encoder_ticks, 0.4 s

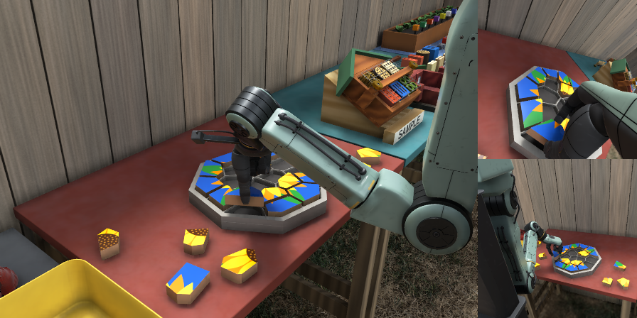R joints -17 -6 125 -38 -105 61, 461 -7 88, 0 -1 -100, 51 -86 1, 21, tips 19 27 148, 20 80 150, 8 54 76, -13 51 68. Torso joints 727. Base. Camera -37 667 606, 54 -70 -47, -79 -61 0
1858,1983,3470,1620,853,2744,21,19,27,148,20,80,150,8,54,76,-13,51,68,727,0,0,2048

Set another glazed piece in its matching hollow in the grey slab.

1860,1982,3458,1622,861,2753,6,21,44,145,23,63,145,8,54,76,-13,51,68,727,0,0,2048
